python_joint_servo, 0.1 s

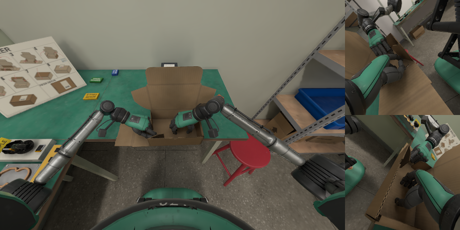R joints 35 39 -47 109 70 -68 -44, 405 -46 818, 8 1 -100, 1 100 1, 44, tips 15 17 124, 21 76 126, 4 76 125, -12 77 122, -28 78 109. L joints 20 35 -23 98 88 -82 -74, 392 120 798, -6 -25 -97, 12 96 -25, 0, tips 33 -78 95, 29 -110 122, 5 -40 64, -10 -37 59, -22 -37 55. Torso joints 262. Base. Head 0 46. Camera 123 0 1309, 62 0 -79, 0 -100 0
right.servo_j([0.615, 0.672, -0.828, 1.906, 1.213, -1.189, -0.772])
right.gripper.move(0.044)
right.move_thumb(0.015, 0.017, 0.124)
right.move_index(0.021, 0.076, 0.126)
right.move_middle(0.004, 0.076, 0.125)
right.move_ring(-0.012, 0.077, 0.122)
right.move_little(-0.028, 0.078, 0.109)
left.servo_j([0.343, 0.618, -0.409, 1.705, 1.532, -1.434, -1.292])
left.gripper.move(0.000)
left.move_thumb(0.033, -0.078, 0.095)
left.move_index(0.029, -0.110, 0.122)
left.move_middle(0.005, -0.040, 0.064)
left.move_ring(-0.010, -0.037, 0.059)
left.move_little(-0.022, -0.037, 0.055)
torso.move(0.262)
base.move(0.000, 0.000, 0.000)
head.move(0.000, 0.802)

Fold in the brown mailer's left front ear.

right.servo_j([0.605, 0.670, -0.834, 1.886, 1.214, -1.175, -0.793])
right.gripper.move(0.040)
right.move_thumb(0.014, 0.021, 0.124)
right.move_index(0.021, 0.078, 0.126)
right.move_ring(-0.012, 0.077, 0.121)
right.move_little(-0.028, 0.079, 0.109)
left.servo_j([0.338, 0.623, -0.399, 1.703, 1.532, -1.425, -1.292])
left.move_thumb(0.033, -0.079, 0.095)
left.move_index(0.029, -0.110, 0.121)
left.move_little(-0.022, -0.038, 0.055)
